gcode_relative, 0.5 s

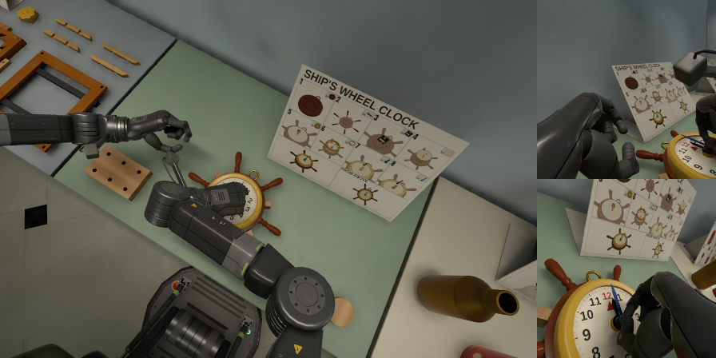R 432 65 83, 11 -5 -99, 72 -68 11, 0, tips 17 41 104, 20 51 106, 7 45 63, -11 43 56, -22 42 51. L 480 230 148, 14 -76 -63, -78 31 -54, 4, tips 18 -33 107, 18 -62 108, 6 -43 74, -10 -40 66, -21 -39 59. Base. Camera 302 -70 788, 30 11 -95, 50 -87 6

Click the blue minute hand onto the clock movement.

T1 G91 G1 X1.3 Y-0.1 Z11.7 A-0.1 B-0.2 C0.0 S0.4
T1 M100 (thumb) -1.0 -6.9 5.9
T1 M100 (index) -1.8 6.5 6.2
T1 M100 (middle) 0.0 0.8 -1.1
T1 M100 (little) -0.4 0.0 -1.0
T2 G91 G1 X0.9 Y0.4 Z-0.6 A0.0 B0.0 C0.0 S3.8
